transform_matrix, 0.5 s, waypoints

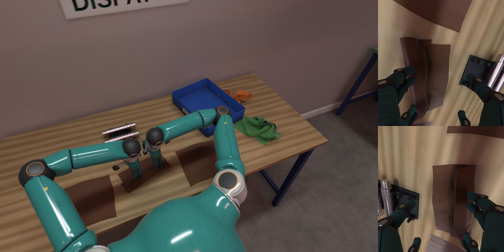R 467 -100 74, 34 3 -94, -94 -8 -34, 100, tips 0 -59 145, 12 58 146, -12 58 147. L 461 2 77, 34 3 -94, 94 8 34, 100, tips 0 59 145, 12 -58 146, -12 -58 146. Base. Camera -181 104 977, 58 -37 -72, -53 -85 1
right matrix: 0.087 -0.937 0.339 0.467 -0.996 -0.082 0.028 -0.100 0.002 -0.340 -0.940 0.074; gripper: 0.100; thumb: 0.000 -0.059 0.145; index: 0.012 0.058 0.146; middle: -0.012 0.058 0.147
left matrix: -0.089 0.938 0.336 0.461 0.996 0.084 0.030 0.002 0.000 0.337 -0.941 0.077; gripper: 0.100; thumb: 0.000 0.059 0.145; index: 0.012 -0.058 0.146; middle: -0.012 -0.058 0.146
base: 0.000 0.000 0.000

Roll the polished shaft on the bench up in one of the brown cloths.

right matrix: 0.086 -0.938 0.337 0.455 -0.996 -0.082 0.027 -0.101 0.002 -0.338 -0.941 0.057; index: 0.012 0.058 0.147; middle: -0.012 0.057 0.146
left matrix: -0.089 0.938 0.334 0.450 0.996 0.084 0.030 0.000 0.000 0.335 -0.942 0.060; thumb: 0.000 0.059 0.146; index: 0.012 -0.058 0.147; middle: -0.012 -0.058 0.147
